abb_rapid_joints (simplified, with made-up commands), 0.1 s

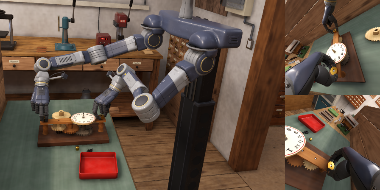R joints 14 71 -65 28 95 -70 -73, 657 -108 119, 0 0 -100, 25 97 0, 20, tips 17 29 124, 24 65 125, 6 63 125, -10 43 56, -22 42 51. L joints 1 55 -87 98 18 -105 99, 404 -54 119, 0 -1 -100, -98 -20 0, 20, tips 15 -29 124, 24 -65 125, 5 -63 126, -10 -43 56, -22 -42 51. Torso joints 693. Base. Camera 870 1187 777, -44 -81 -38, -89 45 9
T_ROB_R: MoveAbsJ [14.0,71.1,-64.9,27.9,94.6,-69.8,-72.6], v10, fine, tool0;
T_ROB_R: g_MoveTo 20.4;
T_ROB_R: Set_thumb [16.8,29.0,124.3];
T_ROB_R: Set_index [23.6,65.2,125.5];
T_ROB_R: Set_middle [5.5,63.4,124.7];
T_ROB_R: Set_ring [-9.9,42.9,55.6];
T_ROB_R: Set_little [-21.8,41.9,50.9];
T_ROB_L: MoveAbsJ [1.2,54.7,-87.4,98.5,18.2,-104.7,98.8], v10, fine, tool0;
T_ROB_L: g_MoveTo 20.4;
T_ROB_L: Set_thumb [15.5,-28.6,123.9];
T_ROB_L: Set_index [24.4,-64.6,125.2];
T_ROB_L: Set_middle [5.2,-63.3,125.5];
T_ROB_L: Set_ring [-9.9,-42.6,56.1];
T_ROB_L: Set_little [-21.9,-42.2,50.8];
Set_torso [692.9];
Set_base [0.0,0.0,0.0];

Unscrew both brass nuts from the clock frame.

T_ROB_R: MoveAbsJ [15.2,70.4,-65.3,30.7,93.3,-68.5,-68.9], v150, fine, tool0;
T_ROB_R: g_MoveTo 22.1;
T_ROB_R: Set_thumb [16.3,27.4,124.3];
T_ROB_R: Set_index [23.6,66.8,125.5];
T_ROB_R: Set_middle [5.5,65.5,124.7];
T_ROB_R: Set_ring [-10.0,43.2,55.3];
T_ROB_R: Set_little [-21.4,41.9,50.9];
T_ROB_L: MoveAbsJ [2.2,54.9,-88.2,99.4,18.1,-103.6,97.1], v40, fine, tool0;
T_ROB_L: g_MoveTo 22.0;
T_ROB_L: Set_thumb [15.5,-27.0,123.9];
T_ROB_L: Set_index [24.4,-66.6,125.2];
T_ROB_L: Set_middle [5.2,-64.8,125.5];
T_ROB_L: Set_ring [-10.1,-42.3,56.1];
T_ROB_L: Set_little [-21.3,-41.4,51.5];
